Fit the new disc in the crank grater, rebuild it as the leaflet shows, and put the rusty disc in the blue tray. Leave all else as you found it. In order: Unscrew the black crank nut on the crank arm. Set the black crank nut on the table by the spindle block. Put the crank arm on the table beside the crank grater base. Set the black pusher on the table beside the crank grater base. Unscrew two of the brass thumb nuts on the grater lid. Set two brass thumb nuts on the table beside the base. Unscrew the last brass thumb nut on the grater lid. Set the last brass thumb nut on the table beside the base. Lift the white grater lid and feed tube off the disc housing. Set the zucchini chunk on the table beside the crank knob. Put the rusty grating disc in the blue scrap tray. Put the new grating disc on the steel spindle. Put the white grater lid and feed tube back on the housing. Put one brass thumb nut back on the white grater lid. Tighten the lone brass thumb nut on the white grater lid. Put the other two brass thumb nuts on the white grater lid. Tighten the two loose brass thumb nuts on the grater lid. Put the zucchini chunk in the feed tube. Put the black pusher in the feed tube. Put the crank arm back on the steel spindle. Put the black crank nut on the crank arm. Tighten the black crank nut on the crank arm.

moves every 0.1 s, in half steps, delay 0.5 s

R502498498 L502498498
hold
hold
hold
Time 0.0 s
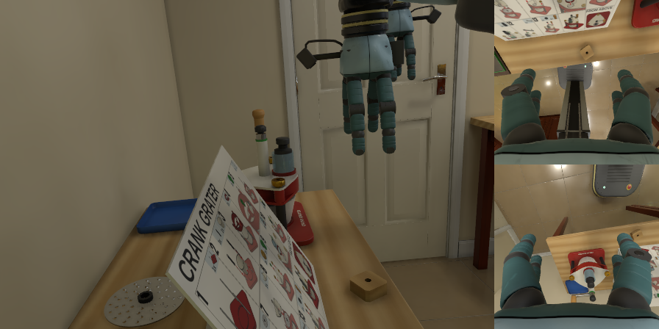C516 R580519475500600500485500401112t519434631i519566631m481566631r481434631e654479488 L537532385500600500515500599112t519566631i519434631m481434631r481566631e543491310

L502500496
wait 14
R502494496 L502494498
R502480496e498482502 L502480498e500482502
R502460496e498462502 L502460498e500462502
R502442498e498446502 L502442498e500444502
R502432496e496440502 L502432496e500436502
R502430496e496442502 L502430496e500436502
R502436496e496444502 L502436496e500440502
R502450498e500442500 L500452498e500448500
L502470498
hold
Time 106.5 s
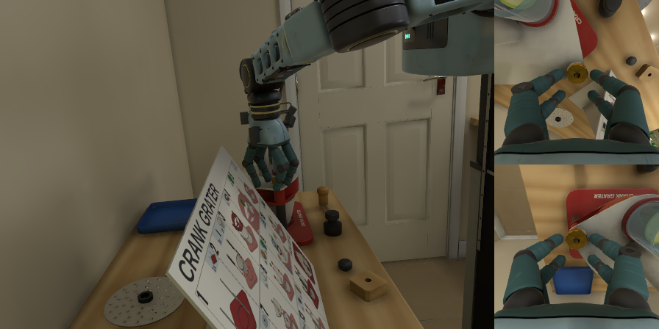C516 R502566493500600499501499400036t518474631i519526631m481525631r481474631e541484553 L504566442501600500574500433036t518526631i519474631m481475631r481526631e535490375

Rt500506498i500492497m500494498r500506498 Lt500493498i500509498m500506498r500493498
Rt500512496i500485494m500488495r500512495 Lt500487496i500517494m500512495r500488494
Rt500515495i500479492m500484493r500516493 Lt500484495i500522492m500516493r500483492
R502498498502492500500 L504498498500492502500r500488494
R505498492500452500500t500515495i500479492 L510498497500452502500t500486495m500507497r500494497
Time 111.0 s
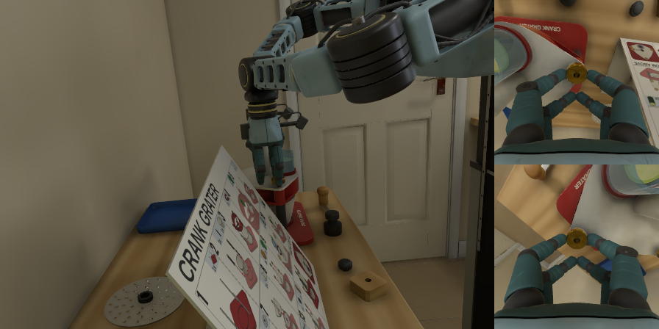C516 R503565496500600499434499425028t518478631i519523631m481508627r481492627e542479555 L502565446500600500507500400028t518522631i519478632m481491627r481507626e538506378

R524500508500638500500m500503501 L511500521500640500500i500501500m500497501
R526500504500648500500m500502501 L517500519500648500500
R526498500500652500500r500499500 L519498517500652502500
R525498494500652500500e502502502 L523498512500654500500m500499500r500501500
R523498490500652500500e498498498 L526498508500654500500
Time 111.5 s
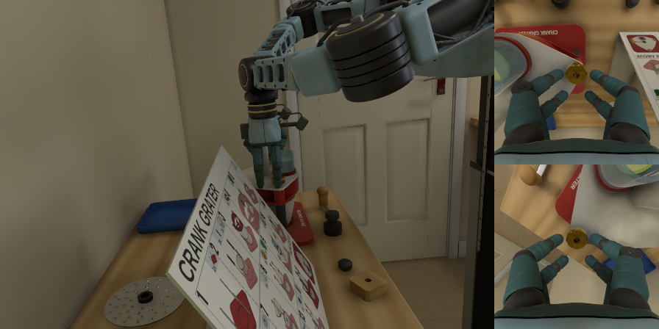C516 R504565497500600499417499444035t518474631i519526631m481523630r481477630e543478556 L502565447500600500482500402036t518526631i519473631m481477630r481523631e537505379

R521498485500652500500 L526500502500654500500
R519498481500652500500 L526500498500652500500
R516500477500652500500 L525500492500652500500
R510500475500652500500 L523500488500652500500
R506500474500652500500e487508483 L521498483500654500500
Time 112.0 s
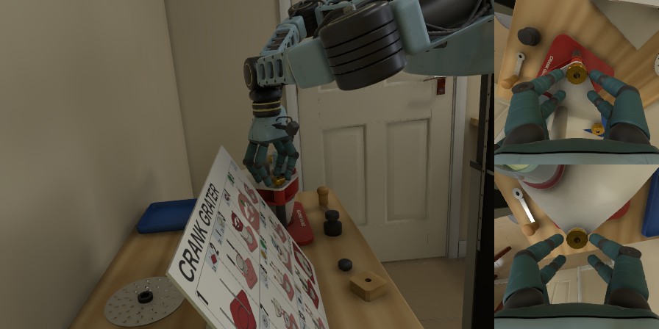C516 R509565497499600500408499539035t518474631i519526631m481525631r481475631e544479557 L505566450500600500407500463035t518526631i519474631m481475631r481525631e536501381

R500498476500652500500e485506481 L517498479500654500500
R496498476500652500500e487504483 L514498477500654498500
R492498477500652500500e485508481 L508500474500652498500
R487500481500652500500e487510483 L504500474500652498500
R483498485500652500500e489506485 L498500474500652500500
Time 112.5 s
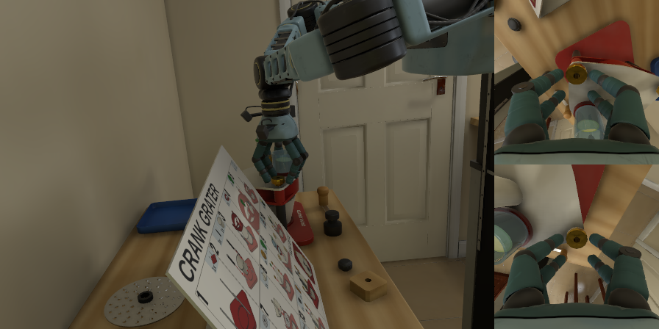C516 R511566494500600500486499599035t518474631i519526631m481526631r481475631e543480556 L510566450500600500421500561035t518525631i519474631m481474631r481526631e535498378

R481498489500652500500e489504485 L494498477500654500500
R478498494500652500500 L489498479500654500500
R478500498500652500500 L485500481500654500500
R480500505500652500500 L483500485500652500500
R481500509500652500500 L481500491500652500500
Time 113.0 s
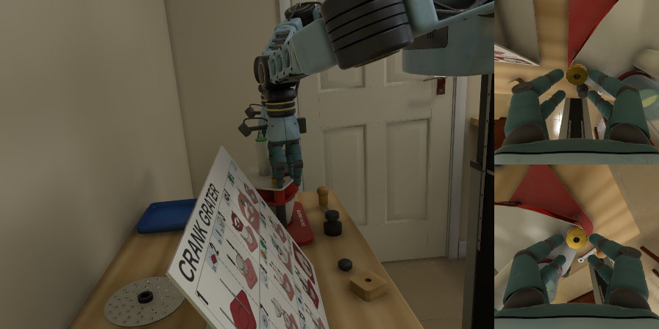C516 R510566489500600500578499563035t518474631i519526631m481526631r481475631e540481552 L512566445500600500513500599035t518525631i519474631m481474631r481526631e536495374

R483498513500652500500 L480500495500654500500
R485498515502652500500e500502500 L478498500500654500500
R489498519502652500500e505498508 L477498506500654500500
R493498518502628500500 L483498507500628500500
R497500512500584500500 L490500505500584500500
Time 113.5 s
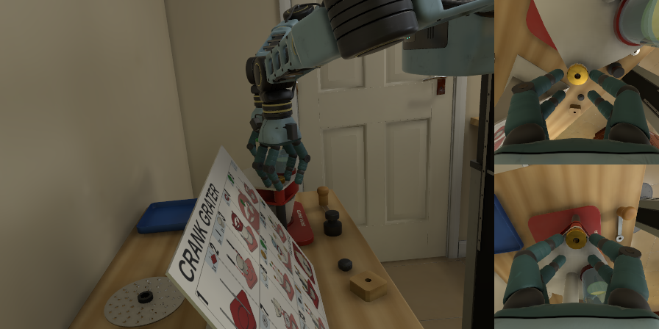C516 R505566489501600500594499465035t518474631i519526631m481526631r481475631e540483551 L509566442500600500592500539035t518525631i519474631m481474631r481526631e536492372

hold
hold
L502498498
hold
Rt500505500i500495500m500495500r500505500 Lt501495500i500505500m500505500r500495500
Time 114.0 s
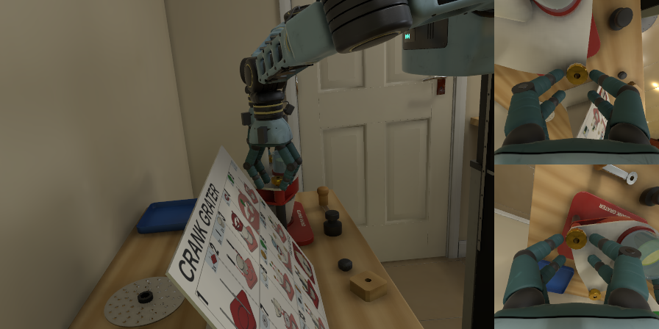C516 R502565492501600500523500403035t518474631i519526631m481526631r481475631e541483553 L504566442500600500583500445035t518525631i519474631m481474631r481526631e535491375

hold
Rt500505500i500495500m500495500 Lt500495500i500505500m500505500r500495500
Rt501500500i500495500m500495500r500505500 Lt499500500i500505500m500505500r500495500
Rt500499500i500499500m500495500r500505500 Lt500501500i500501500m500505500r500495500
Rt500502500i500498499m500499500r500501500 Lt500497499i500504499m500503499r500497499
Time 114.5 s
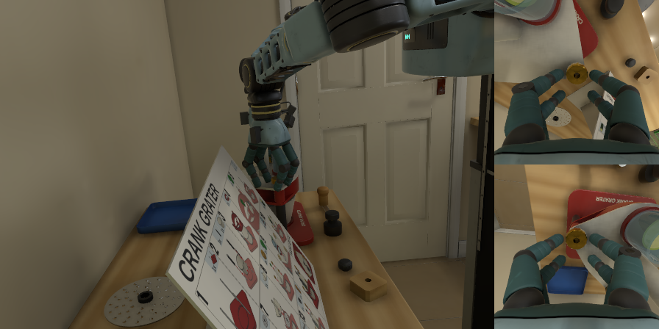C516 R502566492501600499512499401033t518476631i519525631m481525631r481475631e541483553 L504566442500600500577500436033t518524631i519475631m481475631r481525631e535490375

Rt500507498i500490497m500493497r500506498 Lt500491497i500511496m500509496r500491496
Rt500512497i500483494m500487495r500513495 Lt500486496i500518493m500515494r500485494
R502498498500492502500t500514495i500479492m500483493r500517493 L504500498500494500500t500486495i500520492m500515494r500485493
R505498492500454502500m500488495r500512495 L510498497500454500500i500520492r500489496
R507498484500410500500t500514496i500478492m500492497r500507497 L517498493500408500500r500494498
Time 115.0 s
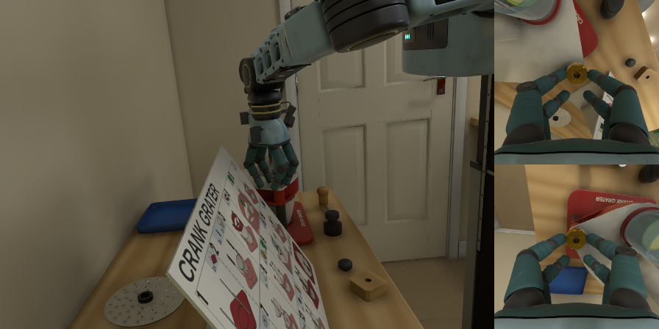C516 R502566492501600499512499401027t519478631i519521632m481518631r481482631e541483553 L504566442500600500577500436027t518522631i519479632m481483631r481517631e535490375

R511498481500374500500 L523498494500372500500t500487496m500505498
R516496479500358500500t500514495m500494497e491492487 L524498496500354500500
R521498483500352500500 L526498500500348500500e505506490
R523498486500350500500 L526498504500346500500e502504496
R527498492500348500500 L523498510500346500500
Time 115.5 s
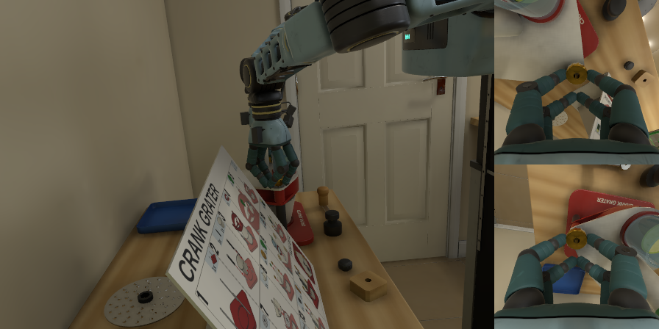C516 R502566492500600499530499405024t519480631i519520631m481506627r481494627e540483552 L505566442500600500587500451023t518520630i519480631m481494626r481506627e535491374

R526498496500348500500 L521498514500346502500
R528498500500348500500 L517498517500346502500
R526498506500348500500 L515498521500346502500
R523498510500348500500 L508498523500344500500
R521498514500348500500e509490513 L504498524500344500500e499514512
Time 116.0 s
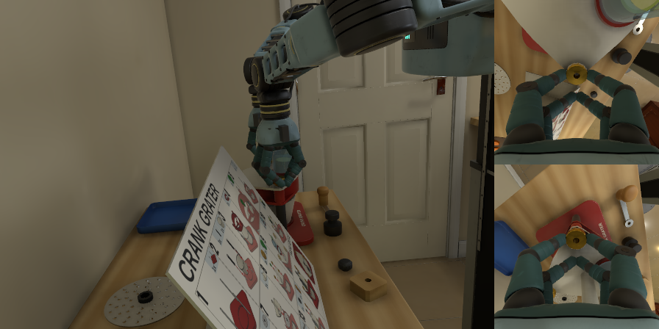C516 R505566488501600500596499473023t519480631i519519631m481506627r481493627e539482551 L509566442501600500588500548023t518520631i519480631m481493627r481506627e536492373

R519498517500350500500e509488515 L498498524500344500500e496518522
R515498519500350500500e511488515 L492498522500346500500e496516522
R510498523500350500500e513492517 L489498519500346500500
R504498522500348500500e511494515 L485498517500346502500
R500498522500348500500e511492515 L481498513500346502500
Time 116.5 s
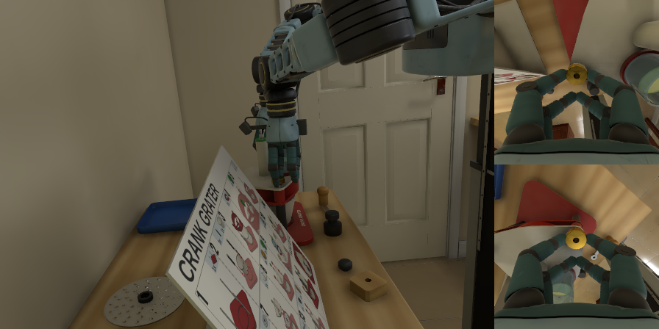C516 R510565490500600500572500569023t519480631i519519631m481506627r481493627e541481553 L512566446500600500502500600023t518520631i519480631m481493627r481506627e536495375

R494498522500348500500 L479498509500346502500
R491498519500348500500 L478498502500346500500
R487498517500348500500 L478500498500346500500
R483498513500348500500 L478498492500346500500
R481498509500348500500 L481500489500346500500
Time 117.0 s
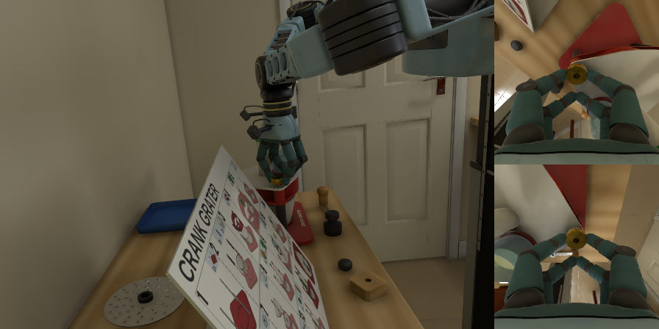C516 R511565494500600500478500598023t519480631i519520631m481506627r481493627e543479556 L509566450500600500415500552023t518520631i519480631m481493627r481506627e535498379

R480498503500348502500e493496489 L483498483500346500500i499521492
R478498498500348502500e489494485 L487498479500346500500
R478496492500348502500 L490498477500346500500
R481496491500356500500 L496498476500352500500
R489498491500394500500 L499500482498392500500i499521492
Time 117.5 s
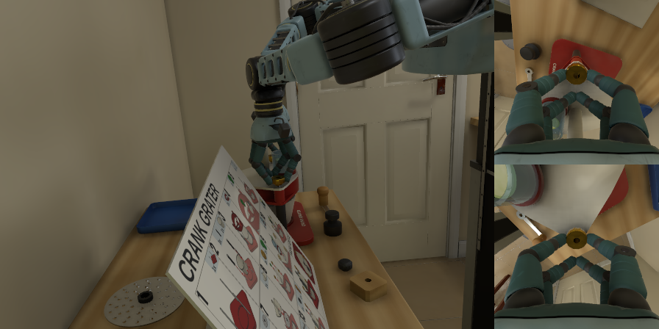C516 R509565497500600500409500541023t519480631i519520632m481506627r481493627e544479558 L505566450500600500408500461023t518520631i519480631m481493627r481506627e535500381

L501498490500438500500i499521492
Li499521492
L502498498500492500500i499521492
Li499521492
Li499521492
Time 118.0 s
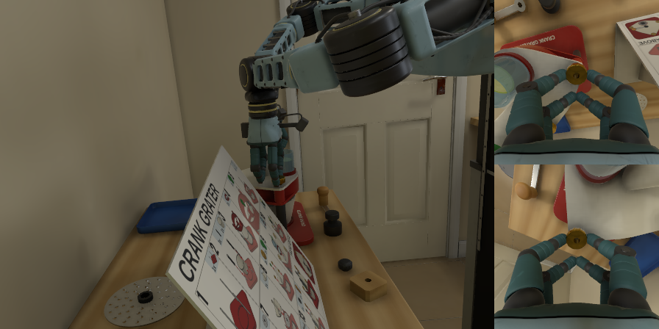C516 R504565497500600499421500439023t519480631i519520632m481506627r481493627e542478555 L502566446500600500493500400023t518520631i519480631m481493627r481506627e537505378

Li498521492
Li498521492
Li498521492
Li498521492
Li498521492
Li498521492
Li498521492
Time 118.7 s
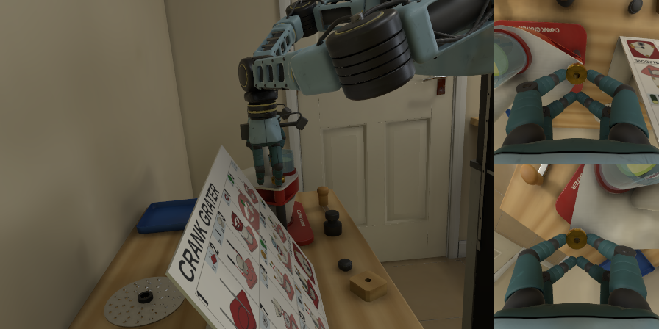C516 R504565496500600499427500431023t519480631i519520632m481506627r481493627e542478555 L502566446500600500504500400023t518520631i519480631m481493627r481506627e538505378

Li498521492
Li498521492
Li498521492
R502496500 L502496498i498521492
R502492500 L502492498i498521492
R502488500 L502488498i498521492
R504486500 L504486500i498521492
R504486500 L504488500i498521492
Li498521492
Li498521492
Rt500513496i501478490 Li498521492
